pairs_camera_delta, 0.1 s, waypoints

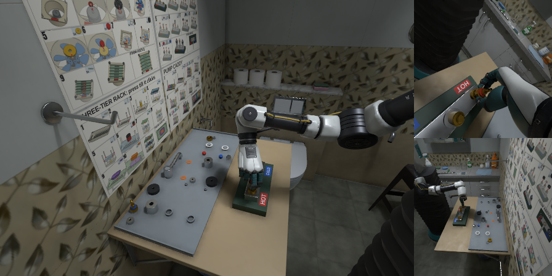R 160 153 734, 3 83 55, 5 55 -83, 19, tips 15 30 124, 24 64 125, 6 64 125, -10 43 56, -22 42 51. Base. Camera 638, -3 -84 -55

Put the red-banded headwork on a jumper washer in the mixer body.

position x=+1 y=+10 z=+4 grip=-15 thumb thumb_x=+1 thumb_y=+20 thumb_z=-7 index index_x=-2 index_y=-10 index_z=-3 middle middle_x=+0 middle_y=-10 middle_z=-4 ring ring_x=+0 ring_y=-1 ring_z=+0 little little_x=+1 little_y=-1 little_z=+1 | base forward=+0 left=+1 turn_left=+0.0
